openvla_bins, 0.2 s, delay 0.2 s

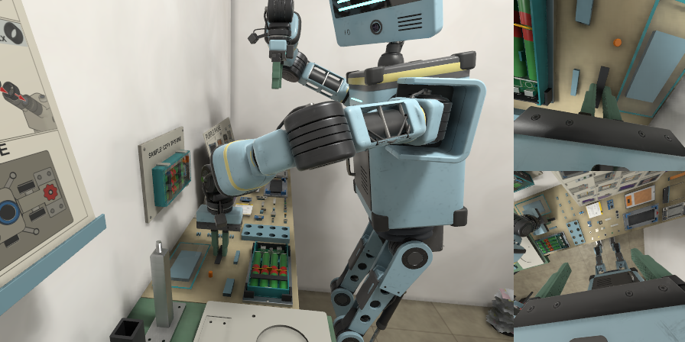R 62 -270 881, -3 95 31, 14 -30 94, 110. L -97 211 753, -3 95 31, -100 -6 7, 13. Base. Camera 458, 3 -95 -31

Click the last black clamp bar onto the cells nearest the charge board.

128 128 128 128 128 128 255 135 117 122 129 109 122 0 128 128 128
